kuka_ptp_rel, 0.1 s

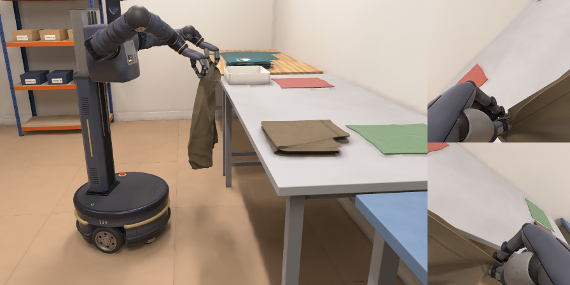R joints 117 34 -111 128 57 -77 101, 497 -84 937, 17 -1 -98, 98 -1 17, 0, tips 16 39 125, 21 49 125, 9 51 127, -12 46 121, -27 88 110. L joints 86 68 -77 133 52 -78 67, 499 237 939, 18 0 -98, -98 0 -18, 0, tips 21 -41 125, 23 -54 127, 5 -46 125, -13 -47 121, -28 -49 109. Torso joints 575. Base. Camera 888 -1837 1230, -18 93 -33, 98 18 -1

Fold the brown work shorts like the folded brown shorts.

L: PTP_REL {A1 -0.09, A2 0.17, A3 -0.02, A4 0.11, A5 -0.07, A6 0.10, A7 0.00}
SET_base({forward 0.0, left 0.0, turn_left -0.93})
